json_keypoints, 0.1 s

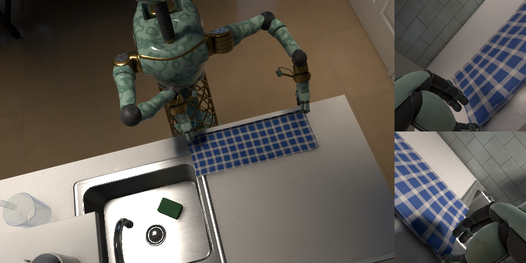R 309 -14 956, 17 1 -98, 98 5 17, 28, tips 12 19 104, 18 59 105, 3 60 106. L 308 445 956, 18 0 -98, -98 0 -18, 28, tips 13 -19 104, 18 -59 106, 4 -60 105. Camera 874 36 2182, -42 -1 -91, 21 97 -11
{"right": {"points": [288.5, -15.0, 1073.9, 285.9, -15.0, 951.6, 333.0, -12.5, 959.9], "thumb": [12.4, 19.2, 104.1], "index": [17.6, 59.4, 105.2], "middle": [3.4, 60.1, 105.5]}, "left": {"points": [287.2, 444.6, 1074.0, 284.8, 444.8, 951.7, 331.9, 444.8, 960.2], "thumb": [12.6, -19.1, 104.5], "index": [17.9, -59.3, 105.6], "middle": [3.5, -59.8, 105.4]}}

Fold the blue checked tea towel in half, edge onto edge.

{"right": {"points": [283.1, -14.1, 1069.6, 280.0, -14.3, 947.2, 327.4, -11.8, 955.5], "thumb": [12.6, 19.0, 104.1], "index": [17.7, 59.5, 105.2]}, "left": {"points": [282.4, 444.9, 1069.1, 279.4, 444.7, 946.8, 326.6, 444.7, 955.0], "thumb": [12.7, -19.5, 104.4], "index": [17.7, -59.3, 105.5], "middle": [3.7, -59.3, 105.2]}}
